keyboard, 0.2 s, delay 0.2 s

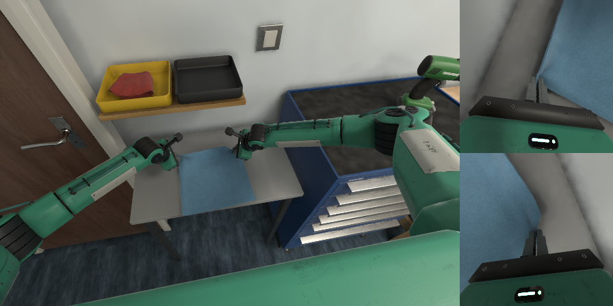R 24 696 568, -37 84 39, 13 -37 92, 4. L -217 695 528, 21 84 50, 45 37 -81, 3. Base. Camera 1519, 0 78 62, 100 0 0

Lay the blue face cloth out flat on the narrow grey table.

R> a3 f6 w24 e3 j1 z15 L> a5 f6 w24 i1 q2 l1 z15
